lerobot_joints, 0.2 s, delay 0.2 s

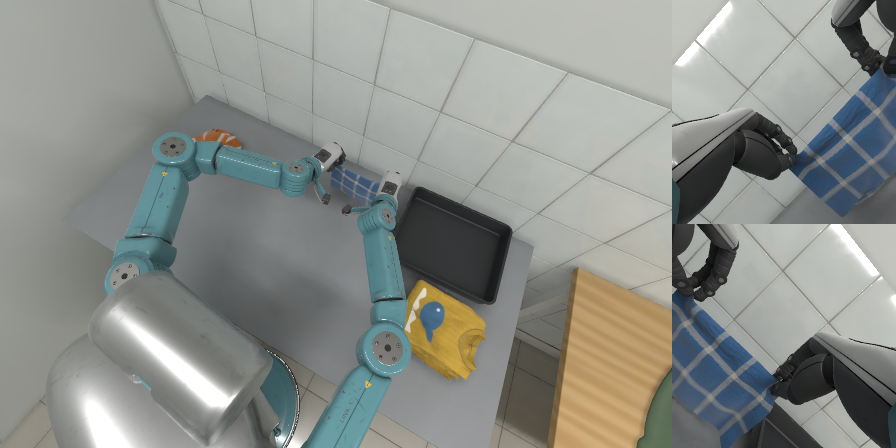R joints 105 -10 -88 46 38 -38 53, 755 141 958, 48 18 -86, 76 39 51, 0, tips 14 37 125, 22 50 126, 5 51 125. L joints 113 53 -100 106 25 -70 84, 691 308 959, 48 19 -85, -83 -23 -52, 0, tips 17 -44 122, 25 -54 125, 4 -53 124. Torso joints 171. Base. Camera 259 -126 1692, 35 32 -88, 77 -64 7
{"right_j1.pos": 104.8, "right_j2.pos": -9.6, "right_j3.pos": -88.0, "right_j4.pos": 45.5, "right_j5.pos": 37.9, "right_j6.pos": -38.0, "right_j7.pos": 53.2, "right_grip.pos": 0, "right_thumb_x.pos": 13.7, "right_thumb_y.pos": 37.5, "right_thumb_z.pos": 124.6, "right_index_x.pos": 21.5, "right_index_y.pos": 50.1, "right_index_z.pos": 125.6, "right_middle_x.pos": 4.8, "right_middle_y.pos": 50.5, "right_middle_z.pos": 124.9, "left_j1.pos": 113.4, "left_j2.pos": 53.3, "left_j3.pos": -99.9, "left_j4.pos": 106.4, "left_j5.pos": 25.5, "left_j6.pos": -70.2, "left_j7.pos": 84.0, "left_grip.pos": 0, "left_thumb_x.pos": 16.6, "left_thumb_y.pos": -43.6, "left_thumb_z.pos": 122.3, "left_index_x.pos": 25.2, "left_index_y.pos": -54.5, "left_index_z.pos": 124.9, "left_middle_x.pos": 3.9, "left_middle_y.pos": -53.4, "left_middle_z.pos": 124.2, "t1.pos": 170.8, "forward.pos": 0.0, "left.pos": 0.0, "turn_left.pos": 0.0}

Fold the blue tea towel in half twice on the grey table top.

{"right_j1.pos": 104.3, "right_j2.pos": -11.6, "right_j3.pos": -87.9, "right_j4.pos": 41.4, "right_j5.pos": 37.5, "right_j6.pos": -35.5, "right_j7.pos": 52.3, "right_grip.pos": 0, "right_thumb_x.pos": 18.3, "right_thumb_y.pos": 67.5, "right_thumb_z.pos": 111.1, "right_index_x.pos": 18.4, "right_index_y.pos": 30.2, "right_index_z.pos": 115.5, "right_middle_x.pos": 5.0, "right_middle_y.pos": 41.3, "right_middle_z.pos": 119.8, "left_j1.pos": 112.8, "left_j2.pos": 53.0, "left_j3.pos": -99.8, "left_j4.pos": 104.8, "left_j5.pos": 24.6, "left_j6.pos": -68.8, "left_j7.pos": 84.1, "left_grip.pos": 0, "left_thumb_x.pos": 18.3, "left_thumb_y.pos": -64.6, "left_thumb_z.pos": 112.1, "left_index_x.pos": 19.7, "left_index_y.pos": -38.9, "left_index_z.pos": 117.8, "left_middle_x.pos": 4.5, "left_middle_y.pos": -45.7, "left_middle_z.pos": 120.3, "t1.pos": 170.9, "forward.pos": 0.0, "left.pos": 0.0, "turn_left.pos": 0.0}
